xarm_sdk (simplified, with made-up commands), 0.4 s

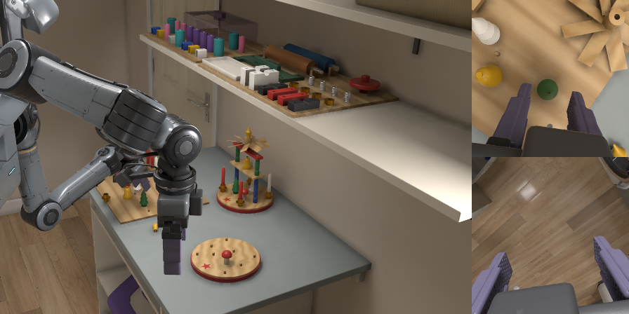R 540 -374 503, 0 0 -100, 0 -100 0, 94. L 318 643 103, 25 36 -90, 81 -58 0, 43. Base. Camera 617 -1176 1043, 3 91 -41, 100 -1 4
right.set_servo_cartesian([540.4, -374.1, 502.9, 180.0, 0.0, 0.0])
right.set_gripper_position(850)
left.set_servo_cartesian([318.4, 642.8, 102.8, -179.8, -25.8, 54.4])
left.set_gripper_position(387)
base.move(0.0, 0.0, 0.0)

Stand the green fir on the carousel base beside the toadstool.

right.set_servo_cartesian([540.4, -374.2, 503.0, 180.0, 0.0, 0.0])
left.set_servo_cartesian([322.2, 648.5, 58.7, -179.8, -25.9, 54.4])
base.move(0.3, -0.1, 0.0)
